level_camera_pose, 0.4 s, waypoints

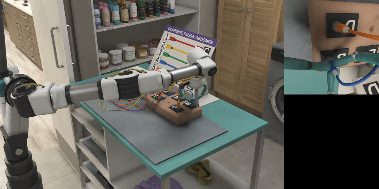R 215 764 1410, -2 95 31, -4 -31 95, 9, tips 0 -9 160, 12 4 166, -11 4 166. Base. Camera 832, -2 44 90, 100 4 0
R554691603498595531496469595009t500500500i500500500m500500500 B500500500

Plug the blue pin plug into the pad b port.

R554691603498595531496469595037t500484506i513510501m487509501
